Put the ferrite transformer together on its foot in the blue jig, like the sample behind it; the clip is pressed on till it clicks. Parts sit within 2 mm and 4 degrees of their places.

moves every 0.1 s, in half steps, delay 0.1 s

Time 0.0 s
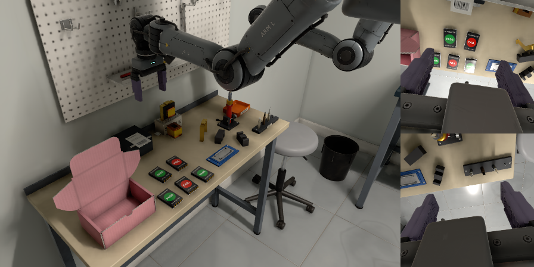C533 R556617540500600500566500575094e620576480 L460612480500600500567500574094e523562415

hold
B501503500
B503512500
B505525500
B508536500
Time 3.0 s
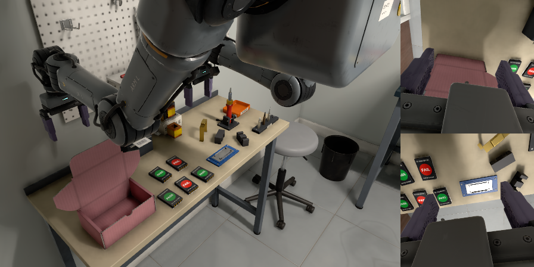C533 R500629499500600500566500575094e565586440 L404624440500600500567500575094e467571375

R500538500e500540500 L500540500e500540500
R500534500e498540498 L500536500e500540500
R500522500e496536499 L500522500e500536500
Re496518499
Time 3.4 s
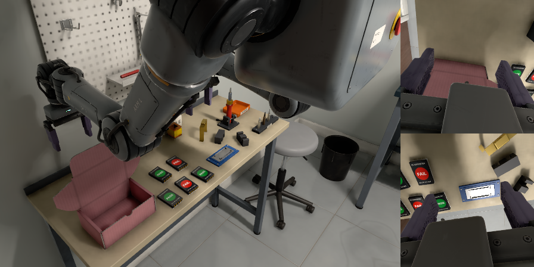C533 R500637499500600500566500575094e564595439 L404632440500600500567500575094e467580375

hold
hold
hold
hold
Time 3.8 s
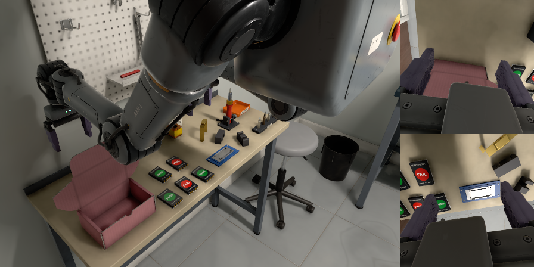C533 R500637499500600500566500575094e564597439 L404632440500600500567500575094e467583375

R511508502
R523518506
R540528509
R553538512500496500493
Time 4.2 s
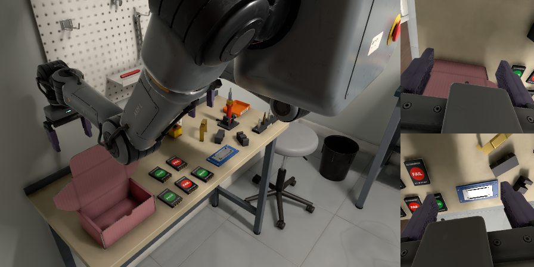C533 R503640500500600500566500575094e566597439 L404632440500600500567500575094e467583375

R568548516500476500500
R579556520500456500500
R583560521500446500500
R585560521500442500500
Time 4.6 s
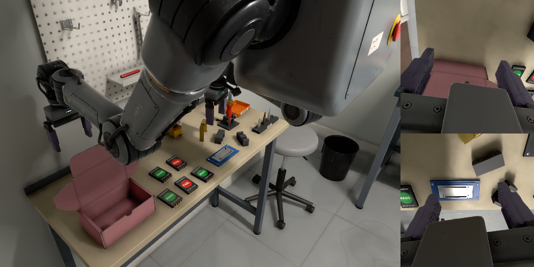C533 R519651504500600500547500588087e573599436 L404632440500600500567500575094e467583375

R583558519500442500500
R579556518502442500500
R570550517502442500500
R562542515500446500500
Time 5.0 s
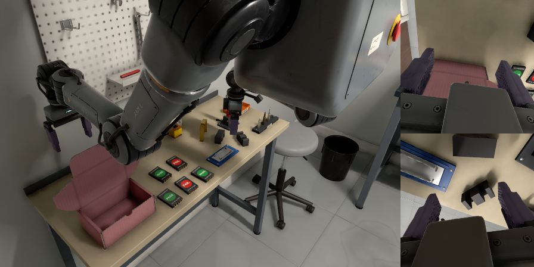C533 R537664508500600500503500600087e582600436 L404632440500600500567500575094e467583375

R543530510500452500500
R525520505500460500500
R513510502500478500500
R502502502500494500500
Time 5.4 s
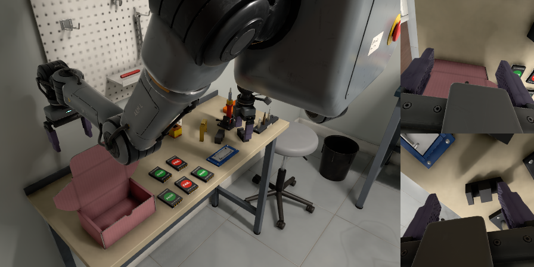C533 R546670510500600500470500595087e590599441 L404632440500600500567500575094e467583375

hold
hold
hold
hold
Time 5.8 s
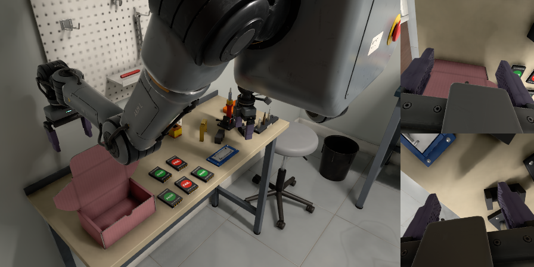C533 R546670510500600500469500595087e591599441 L404632440500600500567500575094e467583375

R504500520
R508498541500500500494
R513496557
R511498557500498500500
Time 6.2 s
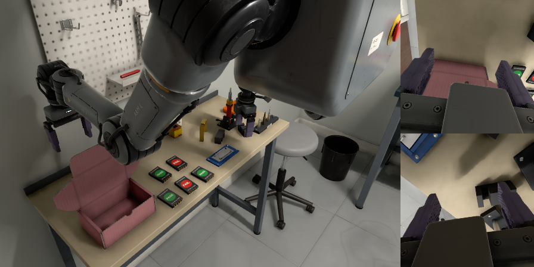C533 R547670516500600500469500595087e590599445 L404632440500600500567500575094e467583375

R510500553
R508500545
R507500525
hold
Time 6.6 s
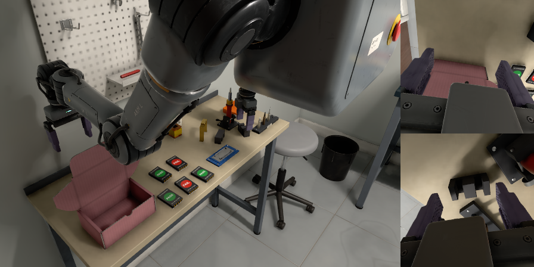C533 R549670527500600500468500595081e589596455 L404632440500600500567500575094e467583375

hold
hold
hold
hold
R498510500
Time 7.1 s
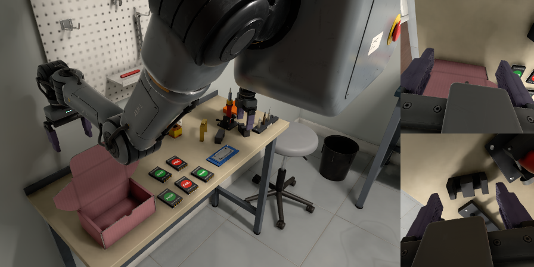C533 R549670527500600500468500595081e589596456 L404632440500600500567500575094e467583375

R498520500
R502526500
R502528500500500500475
R500528500
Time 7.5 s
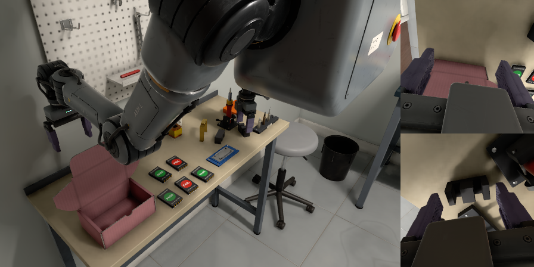C533 R549674527500600500468500595081e591596457 L404632440500600500567500575094e467583375

R498524500
hold
R500504500
hold
